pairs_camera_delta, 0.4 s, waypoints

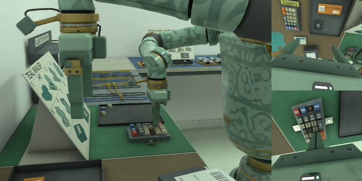R 68 105 953, -1 96 27, -15 -27 95, 3. L -96 17 502, 0 96 27, -3 -27 96, 110. Base. Camera 408, 0 -96 -27

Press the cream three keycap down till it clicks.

R: position x=+0 y=+6 z=+2 rotation rx=-0.1 ry=+0.5 rz=+0.2 grip=-3 | L: position x=-1 y=+0 z=+0 | base forward=+0 left=+0 turn_left=+0.0
